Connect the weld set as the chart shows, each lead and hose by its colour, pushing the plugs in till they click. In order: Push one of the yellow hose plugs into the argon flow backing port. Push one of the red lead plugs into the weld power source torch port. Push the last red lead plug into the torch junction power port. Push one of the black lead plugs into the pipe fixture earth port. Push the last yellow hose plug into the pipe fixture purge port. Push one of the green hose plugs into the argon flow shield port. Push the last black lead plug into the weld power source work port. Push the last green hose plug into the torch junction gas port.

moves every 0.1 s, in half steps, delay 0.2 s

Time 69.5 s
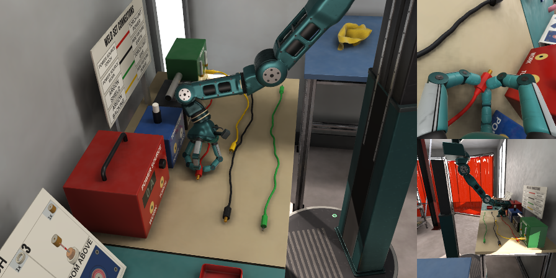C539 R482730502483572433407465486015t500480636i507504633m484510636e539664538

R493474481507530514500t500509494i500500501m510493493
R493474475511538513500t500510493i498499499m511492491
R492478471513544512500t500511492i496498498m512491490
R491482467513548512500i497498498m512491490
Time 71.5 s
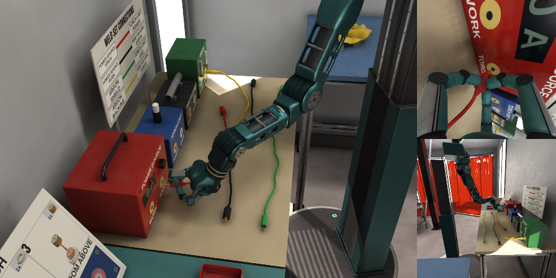C539 R466721480424550541484424563015t500480636i507504635m483510636e557669510

R501500502t500509494i502501501m508490492
Rt500507496i497498496m507493495
Rt500505497i498499496m505495496
R496500499499504498500m505495496
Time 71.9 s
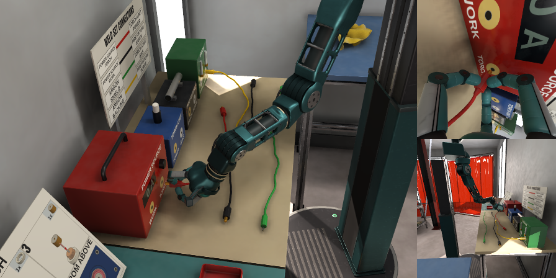C539 R466721481424550541484424562017t500480636i509505636m483510636e557669510

R492498501499510498500m505495496
R490496501499512498500i501500500m505495496
R492498501499512498500t500506496m506494496
R492500503m506494496
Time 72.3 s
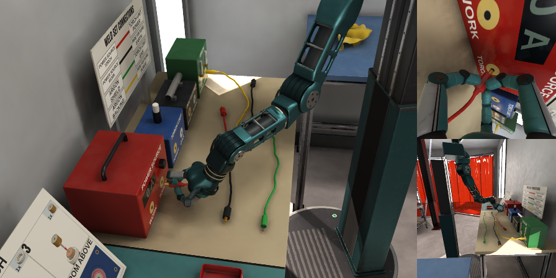C539 R465721481425550543486424563015t500480636i507504632m483510636e555668508

R494504506t500506497m505495497
R493504509m505495497
R492502507m505495496
R489500504m505495496
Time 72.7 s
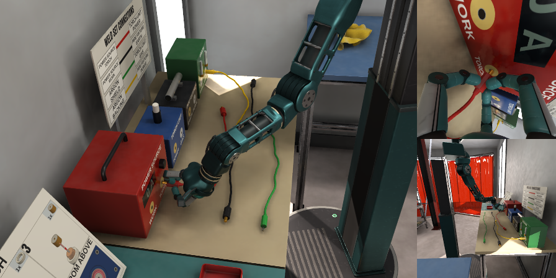C539 R463721481428551547488424564015t500480636i507504632m484509636e553666507

R485498501t500506496i501501501m505494495
R487496500i500500501m507493495
Rt500508495i497498498m508492494
Ri495497497m510492493
